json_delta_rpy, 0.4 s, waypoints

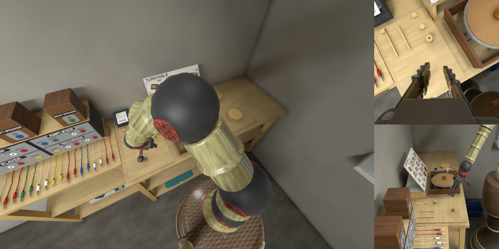R 487 206 150, 33 -14 -93, -41 -91 -1, 38. Base. Camera 43 164 900, 54 -24 -80, -41 -91 0

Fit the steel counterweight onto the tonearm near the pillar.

{"arm": {"position": {"x": -6.5, "y": 65.2, "z": -50.2}, "rotation": {"roll": -7.8, "pitch": -16.6, "yaw": 3.6}}}
